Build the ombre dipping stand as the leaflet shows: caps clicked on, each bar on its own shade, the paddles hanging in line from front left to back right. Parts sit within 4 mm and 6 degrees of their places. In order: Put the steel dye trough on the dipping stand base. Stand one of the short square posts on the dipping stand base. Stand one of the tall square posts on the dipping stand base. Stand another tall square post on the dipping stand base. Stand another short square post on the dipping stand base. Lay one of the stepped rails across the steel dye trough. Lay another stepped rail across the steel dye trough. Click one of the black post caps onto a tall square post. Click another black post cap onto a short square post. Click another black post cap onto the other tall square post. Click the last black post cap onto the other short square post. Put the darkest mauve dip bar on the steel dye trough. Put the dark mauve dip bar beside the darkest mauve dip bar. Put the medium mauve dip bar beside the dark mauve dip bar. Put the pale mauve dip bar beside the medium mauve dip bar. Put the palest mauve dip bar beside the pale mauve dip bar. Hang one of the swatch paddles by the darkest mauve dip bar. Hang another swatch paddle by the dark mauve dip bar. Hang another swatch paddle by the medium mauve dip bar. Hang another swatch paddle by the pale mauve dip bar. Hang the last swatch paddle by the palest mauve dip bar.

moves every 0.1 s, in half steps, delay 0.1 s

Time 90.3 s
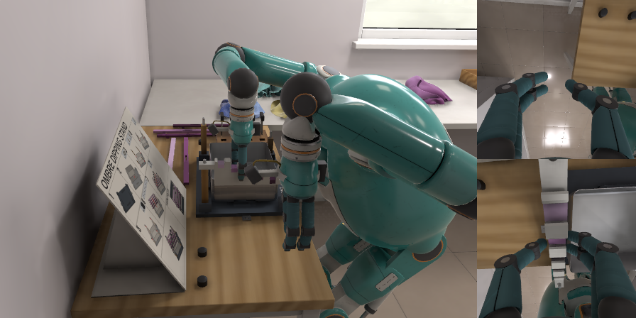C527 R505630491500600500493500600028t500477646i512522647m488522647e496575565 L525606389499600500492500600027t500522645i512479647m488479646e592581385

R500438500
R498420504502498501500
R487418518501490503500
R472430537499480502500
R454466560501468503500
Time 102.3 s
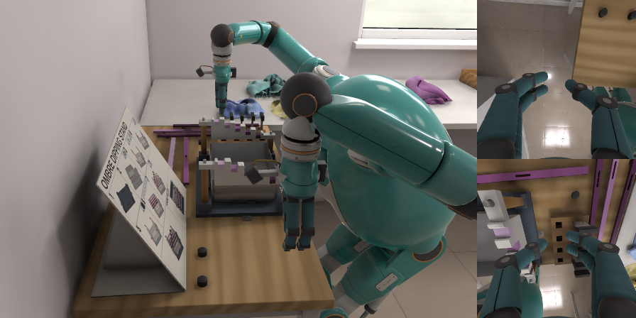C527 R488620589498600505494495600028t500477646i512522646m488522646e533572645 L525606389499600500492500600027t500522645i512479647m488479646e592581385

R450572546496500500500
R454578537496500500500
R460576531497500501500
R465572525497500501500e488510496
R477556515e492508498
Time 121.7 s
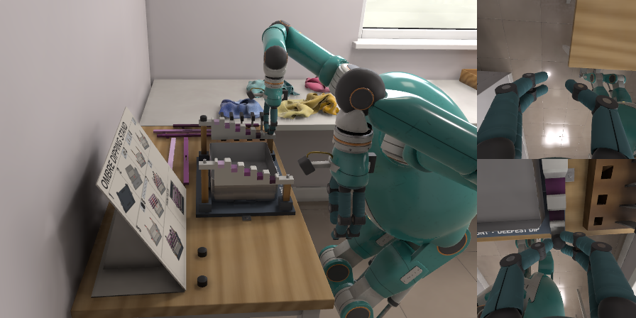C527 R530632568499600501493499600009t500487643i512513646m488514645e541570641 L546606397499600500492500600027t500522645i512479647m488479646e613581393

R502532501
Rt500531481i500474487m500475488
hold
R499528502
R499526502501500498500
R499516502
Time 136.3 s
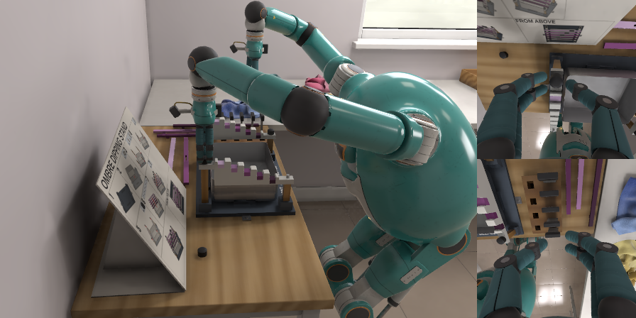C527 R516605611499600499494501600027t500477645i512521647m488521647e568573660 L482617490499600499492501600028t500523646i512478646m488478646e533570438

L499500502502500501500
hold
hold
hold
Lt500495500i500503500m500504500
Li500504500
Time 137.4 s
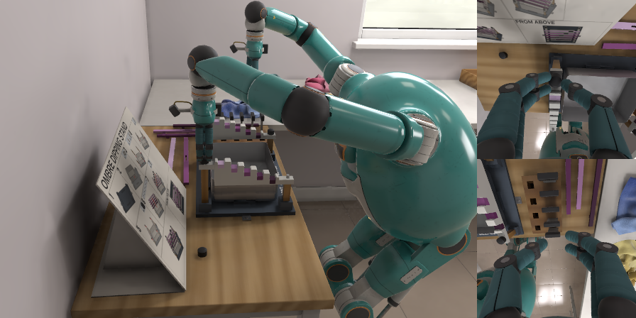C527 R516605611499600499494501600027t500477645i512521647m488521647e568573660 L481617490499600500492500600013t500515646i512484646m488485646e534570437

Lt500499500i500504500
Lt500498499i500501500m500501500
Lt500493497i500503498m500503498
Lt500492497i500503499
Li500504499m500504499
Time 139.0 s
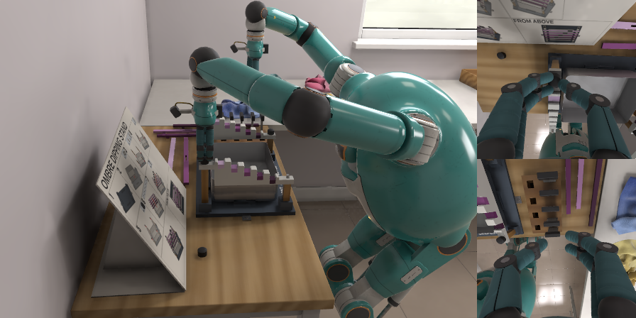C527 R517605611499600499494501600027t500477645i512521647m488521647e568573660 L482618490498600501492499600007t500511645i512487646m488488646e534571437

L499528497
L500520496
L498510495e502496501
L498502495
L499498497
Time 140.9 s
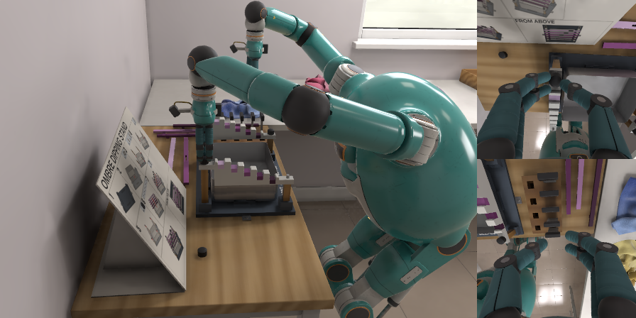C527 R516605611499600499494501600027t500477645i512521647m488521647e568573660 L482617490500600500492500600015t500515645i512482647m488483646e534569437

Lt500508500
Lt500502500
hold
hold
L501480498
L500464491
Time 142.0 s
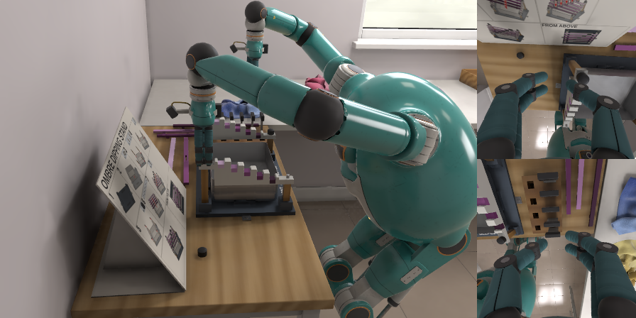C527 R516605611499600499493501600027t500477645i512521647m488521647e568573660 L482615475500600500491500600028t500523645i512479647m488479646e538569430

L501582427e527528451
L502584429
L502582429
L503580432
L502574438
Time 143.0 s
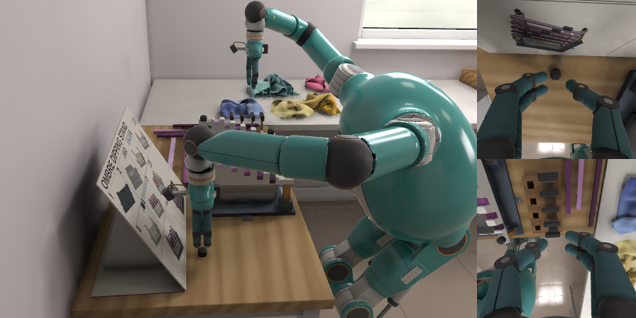C527 R516605611499600499494501600027t500477645i512521647m488521647e568573660 L482649446500600500491500600028t500523645i512479647m488479646e549584411

hold
L500502500
L500516500
L502534501
L502540501
L500536500
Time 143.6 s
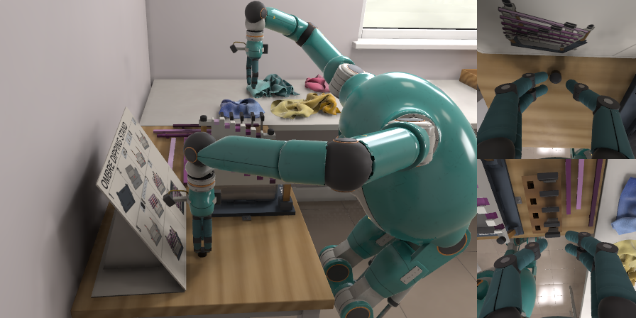C527 R516605611499600499494501600027t500477645i512521647m488521647e568573660 L483654446500600500491500600028t500523645i512479647m488479646e548585411

L499520502499500502500
hold
L500500500
Lt500497500i500504500m500503500
Lt500496500i500505500m500504500
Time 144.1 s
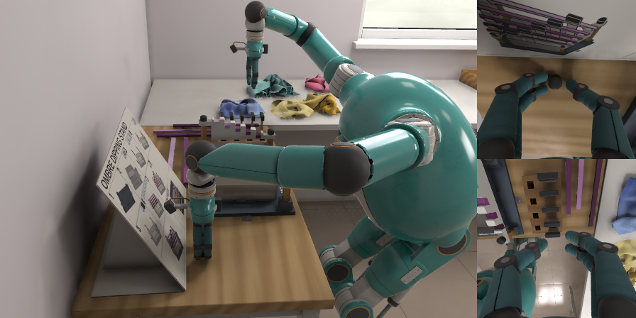C527 R516605611499600499494501600027t500477645i512521647m488521647e568573660 L483657446499600500491500600028t500523645i512479647m488479646e548587411

Li500505500
Lt500496501i500505500m500504501
Lt500496501i500505500m500504501
Lt500496500i500505500m500504500
Lt500499500i500501500m500506500
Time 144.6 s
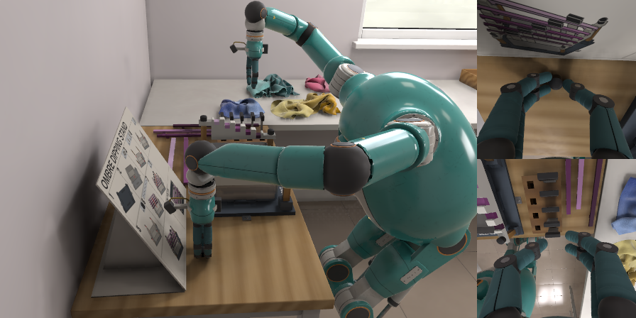C527 R516605611499600499494501600027t500477645i512521647m488521647e568573660 L483657446499600500491500600016t500518646i512485647m488484647e548587411

Lt500493497i500505498m500505498
Lt500479490i500516493m500515493
Lt500472485i500521490m500519490
Lt500475487
Li500521490m500518492
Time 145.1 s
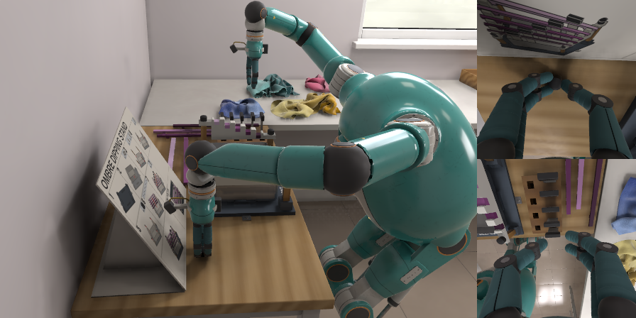C527 R516605611499600499494501600027t500477645i512521647m488521647e568573660 L483657446499600500491500600011t500514644i512486646m488488646e548587411

hold
hold
L504486504
L513468513
L532456530
L549450545498500499500e516468495
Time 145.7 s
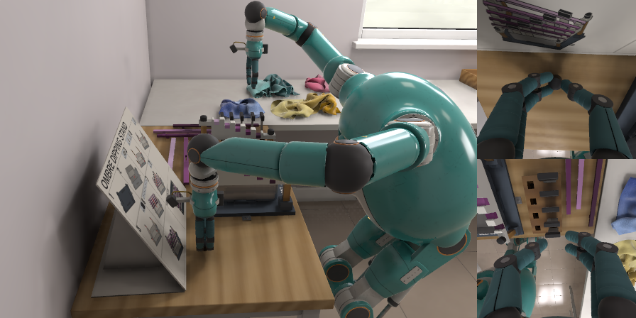C527 R516605611499600499494501600027t500477645i512521647m488521647e568573660 L485653448499600500491500600010t500514644i512487646m488488646e549586411

L561448553e514464498
L567450558
L568450561t500475487i500523489m500519491
L568450561498500499500t500472484i500525487m500522489
L566450560t500469481i500528485m500524487
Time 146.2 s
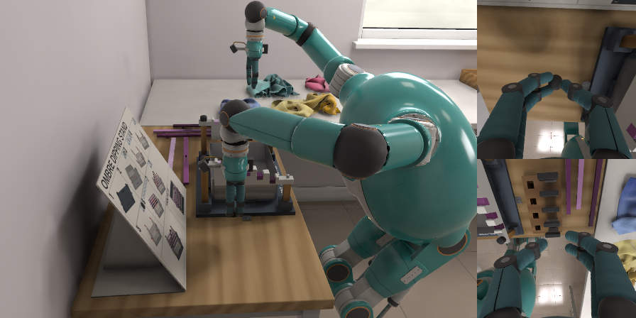C527 R516605611499600499494501600027t500477645i512521647m488521647e568573660 L502639464499600498491502600010t500514644i512487646m488488646e553578410

L565450562t500468480i500529484m500525487
L567452563
L570456562499500497500e491466522
L570462565t500471483i500528485m500524488
L572472566498500499500t500470483
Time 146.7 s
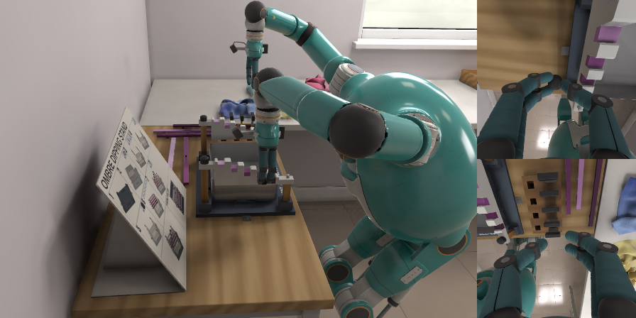C527 R516605611499600499494501600027t500477645i512521647m488521647e568573660 L521626481499600497491503600010t500514644i512487646m488488646e552570413

L571490563t500473486i500526487m500522490
L562508556t500476488i500523489m500519491
L539520538
L520526519t500477489i500522490m500518492
L506518505
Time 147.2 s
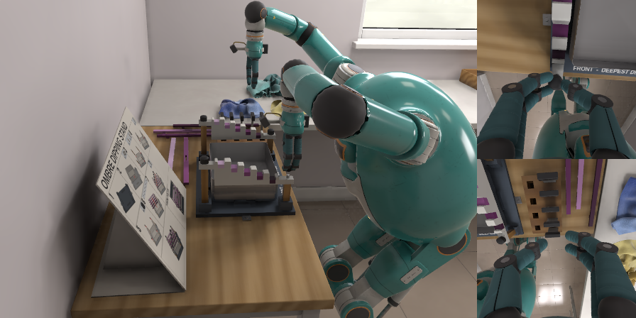C527 R516605611499600499494501600027t500477645i512521647m488521647e568573660 L536626495499600496491504600010t500514644i512487646m488488646e546565423

Le502498501
Li500522489
L500500500
hold
L498508499498502499500
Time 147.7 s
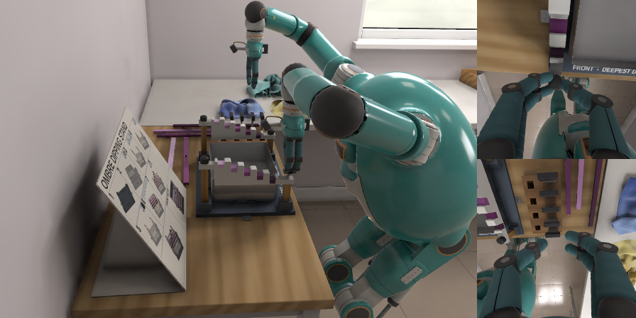C527 R516605611499600499494501600027t500477645i512521647m488521647e568573660 L537628495499600496491504600010t500514644i512487646m488488646e545565423

L496514498
L498514499
L500512500
L500508500
hold
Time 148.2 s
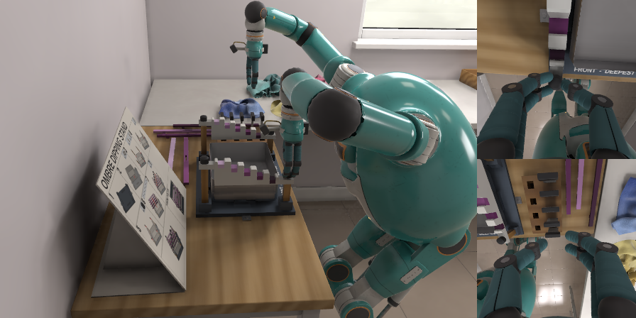C527 R516605611499600499494501600027t500477645i512521647m488521647e568573660 L536631495499600496492504600010t500514644i512487646m488488646e544567423

hold
hold
L500510500
L500520500
L500526500t500475487i500523488m500519491
L501534498500500500500t500471483i500523489m500522489
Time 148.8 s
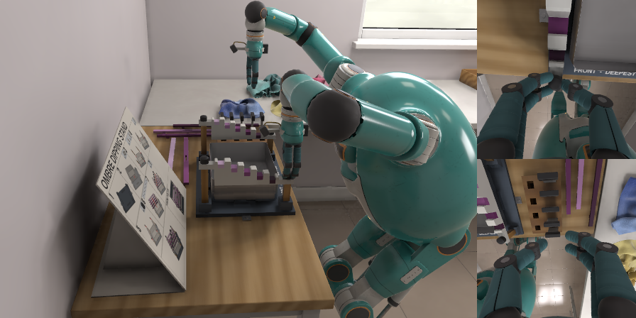C527 R516605611499600499494501600027t500477645i512521647m488521647e568573660 L536632495499600496492504600010t500514644i512487646m488488646e544567423

Lt500468481i500526488m500524488
L501528498t500467479i500526487m500525488
Li500526488
L501526498
L501518498
L501508498
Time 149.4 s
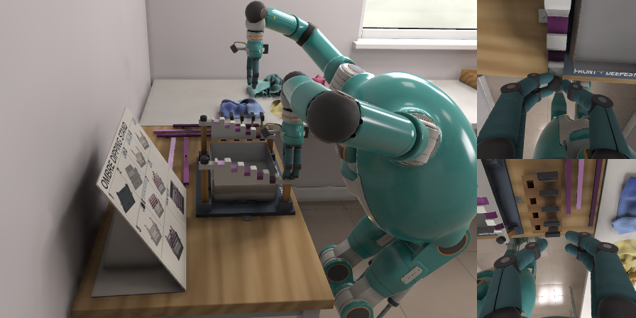C527 R517605611499600499494501600027t500477645i512521647m488521647e568573660 L536633495498600495492504600009t500514644i512487645m488488644e543568424

L501498498
L501492498
L500492500t500468480i500528486
Lt500472484i500525488m500521490
Lt500477488i500521491m500518493
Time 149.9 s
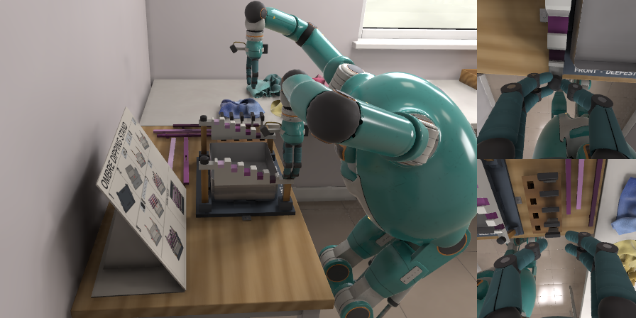C527 R516605611499600499494501600027t500477645i512521647m488521647e568573660 L536632495499600495492505600009t500514644i512486646m488488645e544567423

hold
hold
L500504500e504492502
L500506500t500482491i500516494m500514494e502496501
L500504500t500494497i500505498m500505498
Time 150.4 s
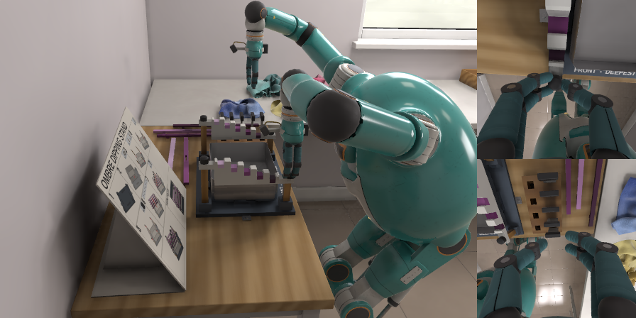C527 R516605611499600499494501600027t500477645i512521647m488521647e568573660 L536632495499600495492504600010t500514644i512486646m488488646e544567424

Lt500501500i500499500m500499500
Lt500502500i500498500m500498500
Lt500502500i500496500m500496500
Lt500503500i500496500m500495500
Lt500505500i500494500m500493500
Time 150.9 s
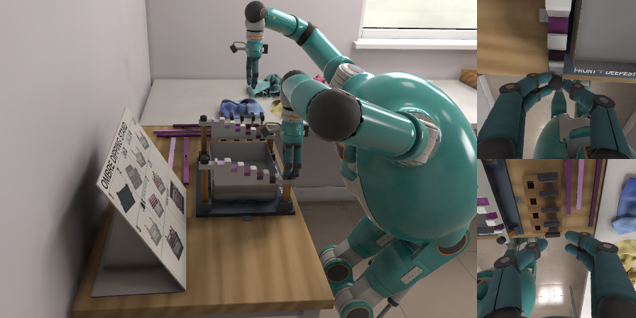C527 R516605611499600499493501600027t500477645i512521647m488521647e568573660 L536632495499600496492504600016t500517645i512484646m488486646e544567424

Li500495501m500494501
Lt500503501i500497501
hold
hold
R488512510 L500482500
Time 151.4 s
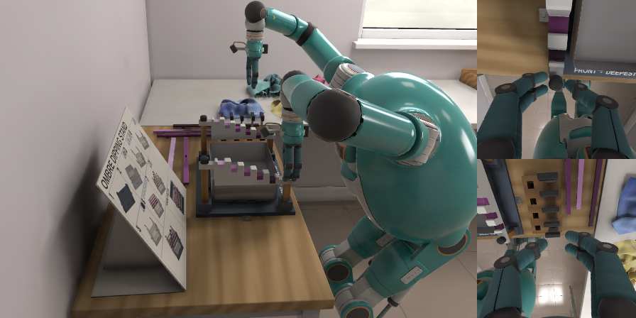C527 R516605611499600499494501600027t500477645i512521647m488521647e568573660 L536633495499600496492504600027t500523645i512478647m488479646e544567423

R474526520 L500464496
R459544533 L496444480
R447558543 L493432461
R439566550 L493442434
R435568553 L490460412503500499500e574508432
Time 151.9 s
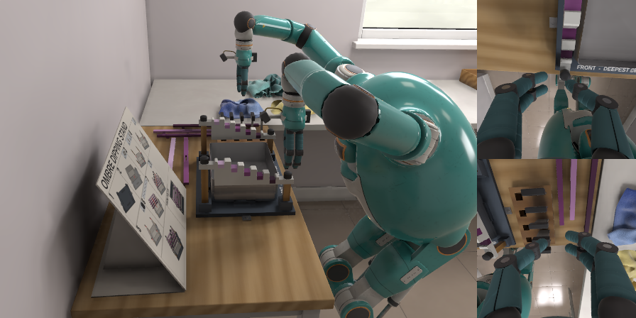C527 R506616619499600499494501600027t500477645i512521647m488521647e567575660 L535619489499600496492504600027t500523646i512478647m488479646e550564419

R434570552t500503499i500497499m500497499 L490472401e583514432
R434570552t500501500i500499500m500499500 L489476398
R435570553t500504499i500497499m500497499e468510488 L490478401500500500500
R435568553t500507498i500494498m500494498e465506485 L490478401
R437564549t500499501i500500501m500501501e457516483 L490478401501500498500
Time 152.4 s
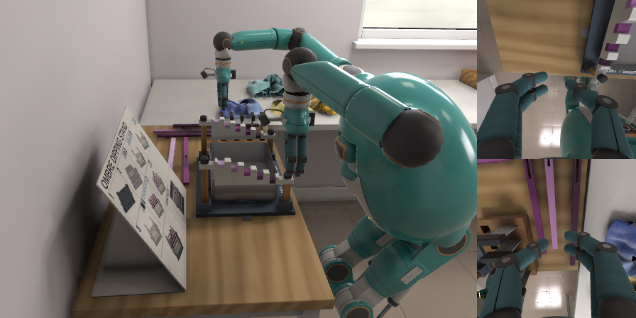C527 R488635634499600499494501600022t500480645i512519646m488519646e560578658 L533612461499600498492501600027t500523646i512478647m488479646e571568402

R442560545i500502501m500503501e455522482 L490478401
R456546534m500504501e467518486 L490480405500500500500
R471528521e479510489 L490482414502500501500
R487514512 L492486436
R496504503 L496492460
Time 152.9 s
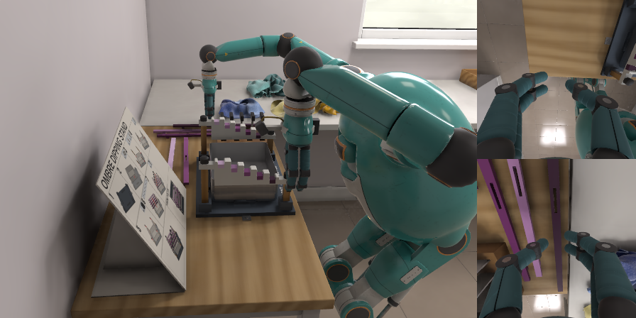C527 R475648644498600499494501600024t500478646i512520646m488520646e550582654 L531606436500600501492499600027t500523646i512478647m488479646e587573395

L498496481
hold
hold
hold
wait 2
L499498502
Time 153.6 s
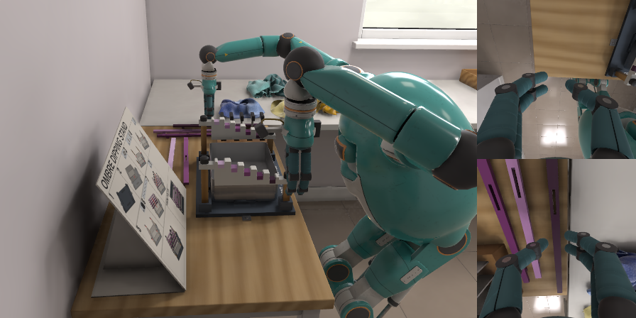C527 R475648644498600499494500600025t500478646i512520647m488521646e550583654 L530606432500600500492500600027t500523646i512478647m488479646e589574395

hold
hold
hold
R500510500
R500522500
R498534499
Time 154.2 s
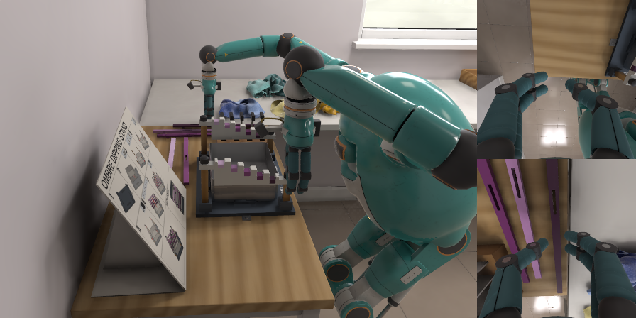C527 R475648644498600499494500600025t500478646i512520647m488521646e550583654 L530605432500600500492500600027t500523646i512478647m488479646e589574395

R498540499
R500536500
R500524500
R500512500
hold
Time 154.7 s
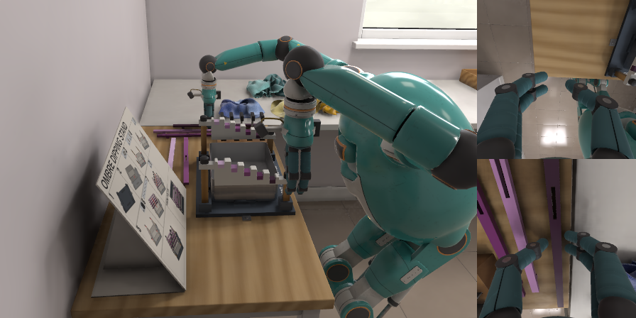C527 R475657644498600500494500600025t500478646i512520647m488521646e549585653 L530605432500600500492500600027t500523646i512478647m488479646e589574395

hold
Rt500505500i500495500m500492500
Rm500490500
Rt500506500i500495500m500495500
Rt500505500i500495500m500495500
Rt500501500i500495500m500499500
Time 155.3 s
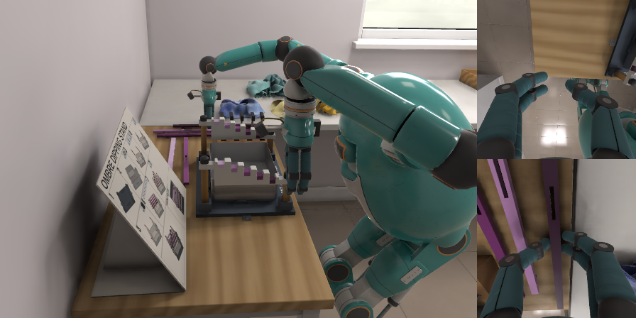C527 R475658644498600499494500600015t500482646i512516647m488514647e549586654 L530605432500600500492500600027t500523646i512478647m488479646e589574395

Rt500503499i500498500m500497499
Rt500510496i500495498m500493497
Rt500516493i500491496m500488495
Rt500517492i500489495m500487495
Ri500488495m500486495
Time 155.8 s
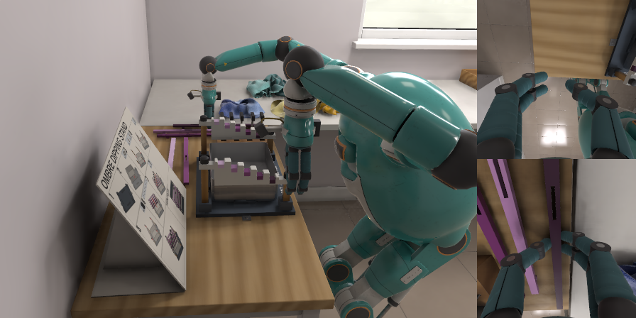C527 R475658644498600500494500600011t500485645i512513647m488513647e549586654 L530605432500600500492500600027t500523646i512478647m488479646e589574395

R500500500
hold
hold
R501482498500498500500
R504460493500496500500
R510436476500492500500
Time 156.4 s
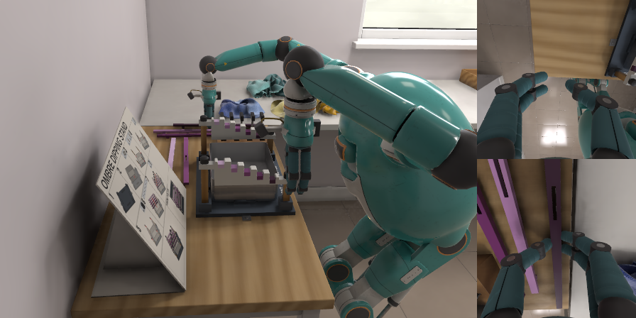C527 R475656644498600500493500600010t500485645i512513646m488513647e549585654 L530605432500600500492500600027t500523646i512478647m488479646e589574395

R517422457500484500500
R523420440500478500500
R526422430500474500500
R529424425500472500500
R530428423500470500500e500472491
